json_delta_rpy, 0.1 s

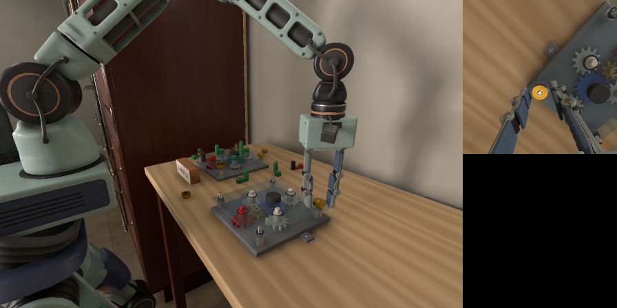R 481 -299 63, 0 1 -100, -80 59 0, 37. Base. Camera 61 -583 332, 52 79 -32, 82 -56 -4

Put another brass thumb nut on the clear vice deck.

{"arm": {"position": {"x": -0.4, "y": 0.1, "z": 4.1}, "rotation": {"roll": 0.0, "pitch": 0.0, "yaw": 0.3}}}
